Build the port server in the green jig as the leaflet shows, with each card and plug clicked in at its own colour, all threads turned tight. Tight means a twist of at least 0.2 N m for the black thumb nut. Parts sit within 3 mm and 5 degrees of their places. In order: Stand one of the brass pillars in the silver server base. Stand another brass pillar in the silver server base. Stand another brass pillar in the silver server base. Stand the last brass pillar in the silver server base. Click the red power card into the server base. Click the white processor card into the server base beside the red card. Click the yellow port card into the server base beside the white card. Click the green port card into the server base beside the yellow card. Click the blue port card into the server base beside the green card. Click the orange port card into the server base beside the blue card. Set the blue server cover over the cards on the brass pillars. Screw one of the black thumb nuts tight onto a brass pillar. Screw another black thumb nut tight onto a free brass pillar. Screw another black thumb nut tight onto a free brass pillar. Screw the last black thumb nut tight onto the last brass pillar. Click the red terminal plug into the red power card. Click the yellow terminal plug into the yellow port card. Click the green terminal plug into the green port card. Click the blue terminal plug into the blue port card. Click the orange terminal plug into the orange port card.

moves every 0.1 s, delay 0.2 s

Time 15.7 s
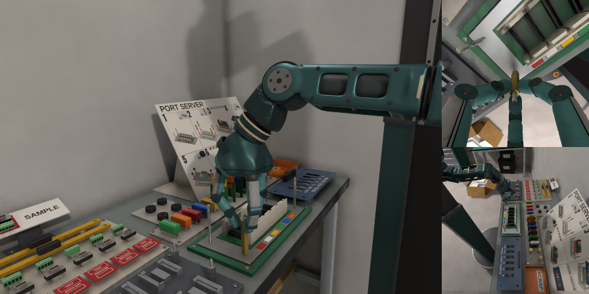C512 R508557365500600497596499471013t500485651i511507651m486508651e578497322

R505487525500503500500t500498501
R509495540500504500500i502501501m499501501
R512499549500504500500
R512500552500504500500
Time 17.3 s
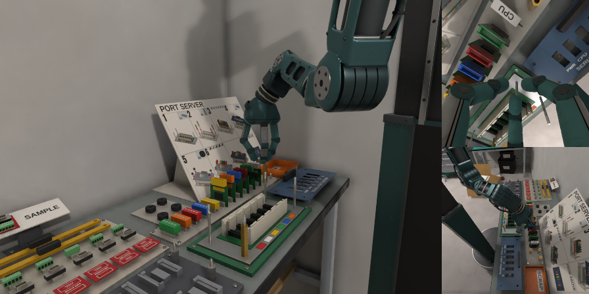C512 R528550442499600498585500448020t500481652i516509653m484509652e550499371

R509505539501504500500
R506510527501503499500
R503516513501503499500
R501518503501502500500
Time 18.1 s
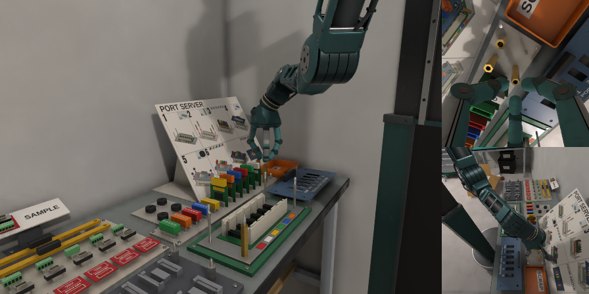C512 R534557463500600499580500440020t500481652i516509653m484509652e551491387

R500502500500501500500
R500507500
R500512500
R500514500501500500500
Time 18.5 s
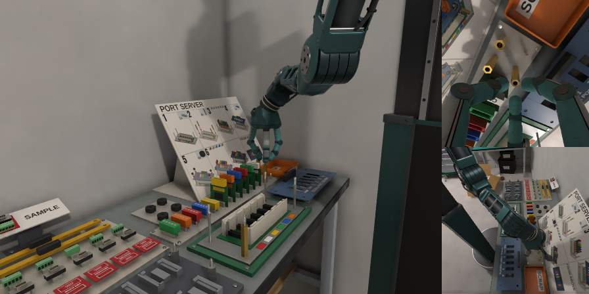C512 R534558463500600499580500440020t500481652i516509653m484509652e550490387

R500513499t500502500i497499500m502499500
R500508499t500504500i496497500m504497500
R500503500
Rt500504501i497498500m504498500
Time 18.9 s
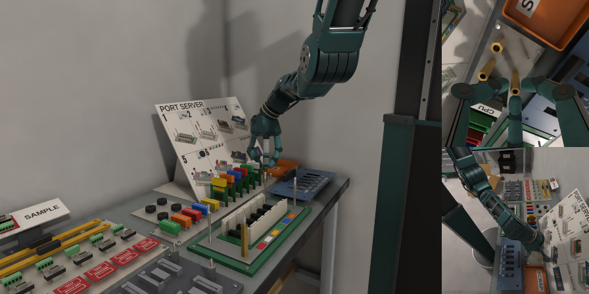C512 R534563463500600500580500440016t500483652i514508653m486508653e550490388

Rt500502499i496498498m504498498
Rt500507496i490494494m510494494
Rt500512493i483490489m516491489
R500498500t500514493i481489488m518490488
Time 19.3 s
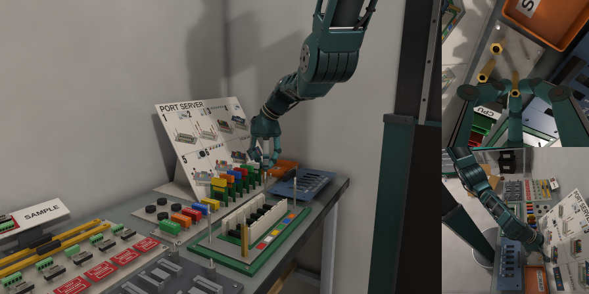C512 R534564463500600500580500440009t500486652i511506652m489506652e550490388

R500490500
R500479499
R500468499500498500500
R499461497500496500500
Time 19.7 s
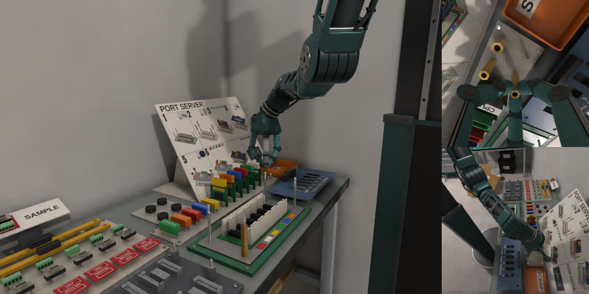C512 R534559463500600500580500440007t500488651i510506651m490506651e550491387

R496461491499495500500
R493466484499494500500
R489474476500494499500
R485482469500495500500
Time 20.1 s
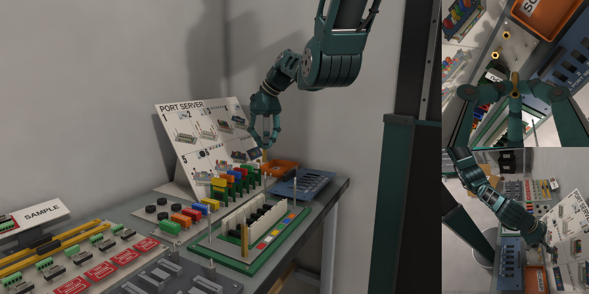C512 R532543459500600500584500446007t500488651i510505651m490506651e550493384

R482491461499495500500
R480497456499494500500
R479500454499494500500
R478501453499494500500
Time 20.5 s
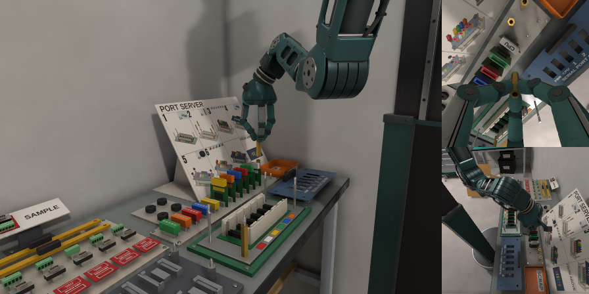C512 R525538443500600501588500453007t500488651i510505651m490506651e548498372

R478501453500495500500
R478502453500495500500
R478502452499494500500
R479501452499494500500
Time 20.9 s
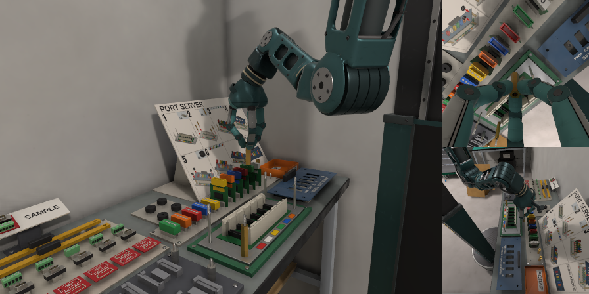C512 R515538423501600501592500460007t500488651i510505651m490506651e548503355

R479501453499495501500
R479501454499495501500
R478501453499494500500
R478501453500494500500
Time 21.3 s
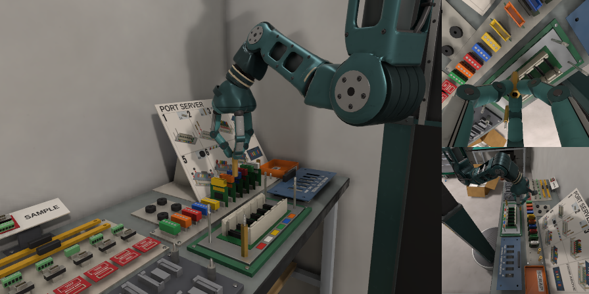C512 R505539402500600500595500468007t500488651i510505651m490506651e552504342

R479502454500495501500
R481501458499495501500
R485501467499496500500
R490500478
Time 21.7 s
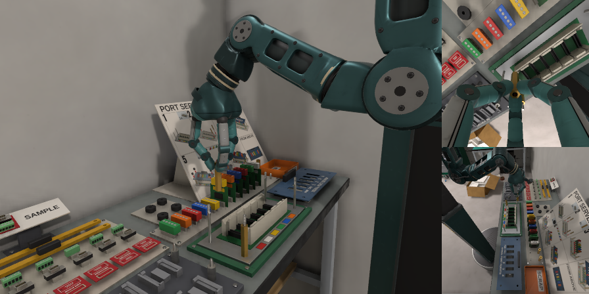C512 R495540382500600500597500477007t500488651i510505651m490506651e558503336

R495500489499499501500
hold
hold
R500500500
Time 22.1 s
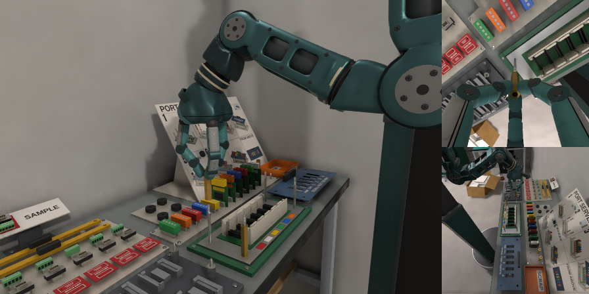C512 R492540376500600500598500479007t500488651i510505651m490506651e560503336

R500501500
R500503501
R500505502
R500508501
R500510500
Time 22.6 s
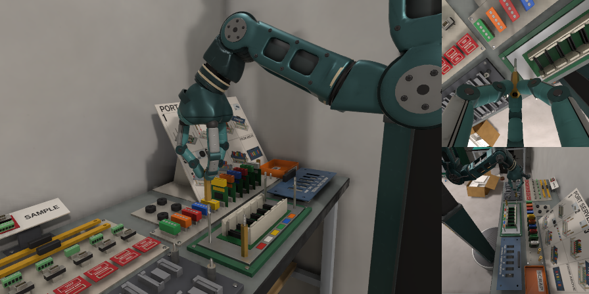C512 R492541376500600500598500479007t500488651i510505651m490506651e560503335

R500507499
hold
R500500500
hold
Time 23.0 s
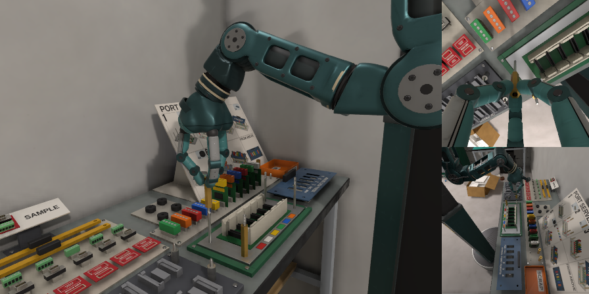C512 R492544376500600499598500479007t500488651i510505651m490506651e561503335

R500502501
R500511500
R500522499501500499500
R500532499
R500536500
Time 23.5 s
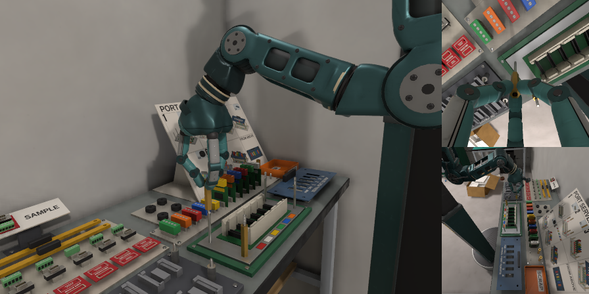C512 R492547376500600500598500479007t500488651i510505651m490506651e562503334

R500531500
R500521500
R500510500
hold
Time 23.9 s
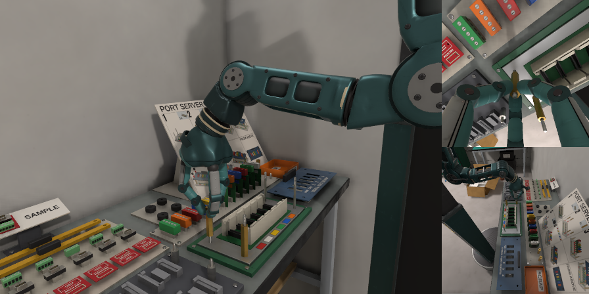C512 R492561376501600500598499479007t500488651i509505651m490506651e563503334

hold
Rt500509495i486492491m513492492
R500498500t500503499i495497498m505497498
R500496500t500499500i501500500m499500500
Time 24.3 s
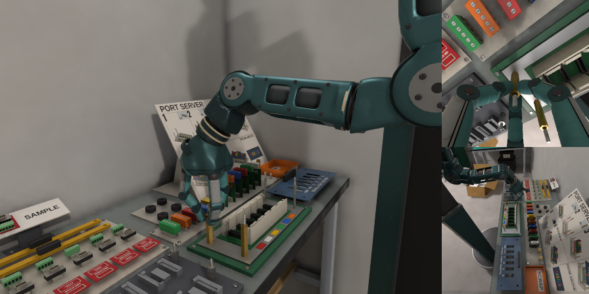C512 R492563376501600500598499479007t500488651i510506651m490506651e563503334

R500493500t500499500
R500484500t500499499i501501499m499501499
R500476501t500498499i502501499m498501499
R502475505500501500500t500498500
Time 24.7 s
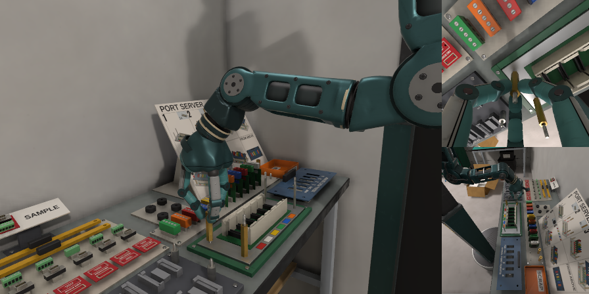C512 R492559376501600500598500479011t500486651i511507652m488507652e563503334

R504479511500502500500i502501500
R509489526501503500500t500498501i503502501m498501501
R514498540501504500500m498501501
R517501549501504500500t500498501m498501501
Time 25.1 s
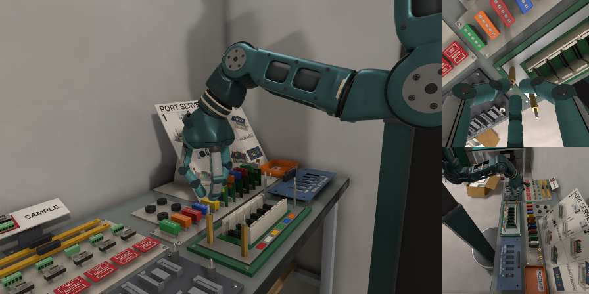C512 R494550382500600501597500476016t500483651i514508651m486508651e560503334

R518502552501504500500
R519502553502505500500
R519502552502505500500i501501500
R519502551502505500500
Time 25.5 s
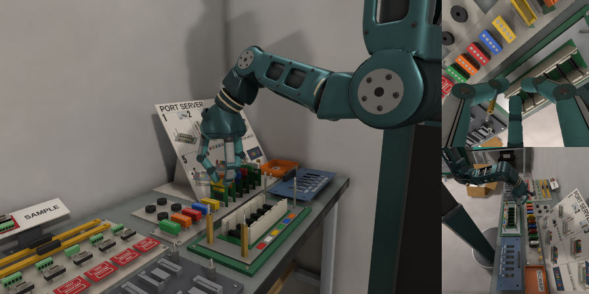C512 R503551404500600503595501469019t500482652i515509652m484509652e552504341

R519501552502505501500
R519501552502505501500
R519502552502504500500
R518502552502504500500
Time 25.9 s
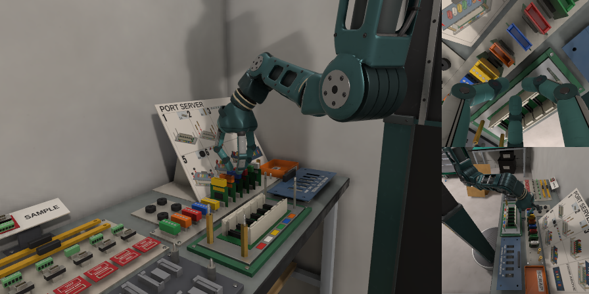C512 R512552427499600505593503462020t500482652i516509652m484509652e548503355

R518501552502505500500
R518501552502505500500
R519502552502505500500
R519502552502505500500
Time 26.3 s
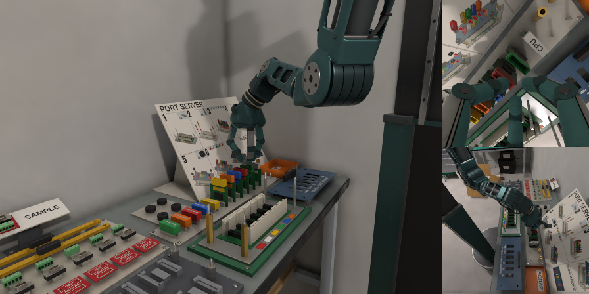C512 R520553450499600507590504456020t500482652i516509652m484509652e547498373

R518501550502505500500
R516501544502504500500
R513503537502503501500
R508508522501503501500
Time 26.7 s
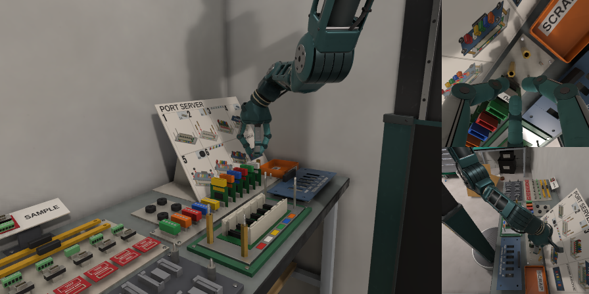C512 R528553472499600509586505450020t500482652i516509652m484509652e549487393

R504512508501502500500
R501510500
hold
hold
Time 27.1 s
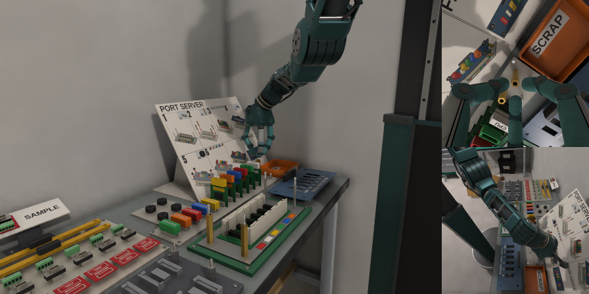C512 R531557478499599510585506448020t500482652i516509652m484509652e549481400

hold
R500506500500501500500
R499513500
R499514500
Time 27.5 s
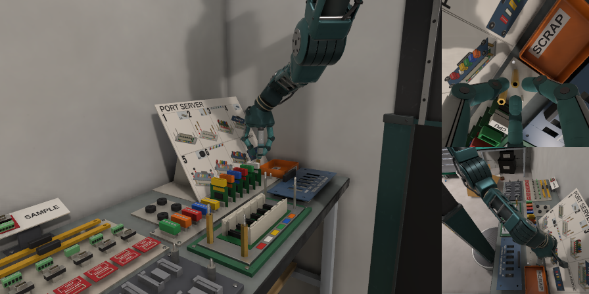C512 R531558478499599510585506447020t500482652i516509652m484509652e549481400

R500512500t500503500i498499500m501499500
R500507500t500505500i497498500m503498500
R500504499t500505500i497498500
Ri496498500m504498500
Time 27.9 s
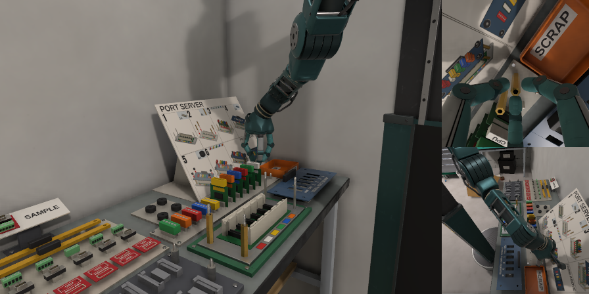C512 R531563478499599510585506447016t500484652i515509652m485508652e549477403

Rt500502499i498499499m502499499
Rt500507497i492495496m508495496
Rt500513494i485491491m515491491
R500498500t500515492i481489488m518489488
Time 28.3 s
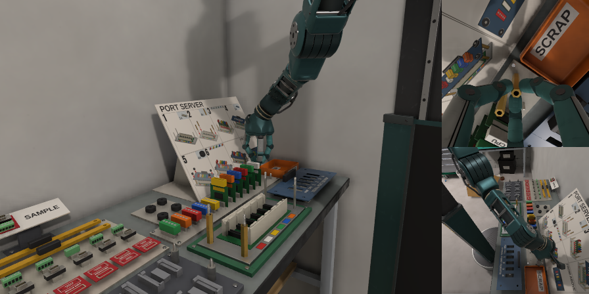C512 R531564478499599510585506447009t500488652i512507652m489507651e549477404

R500488500
R500477499t500513493m516491490
R502469493t500512493
R504466484
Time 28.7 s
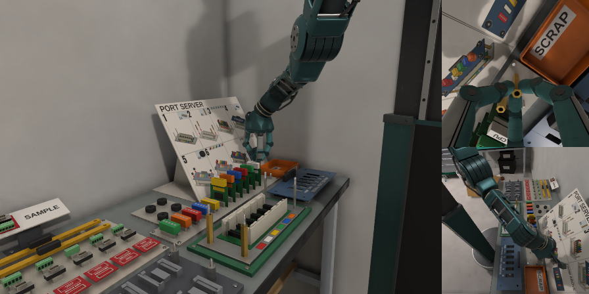C512 R531559478499599510585507447006t500490651i511507651m490506651e549481400

R507473470m515492490
R509482457
R511489449m516491490
R512492446
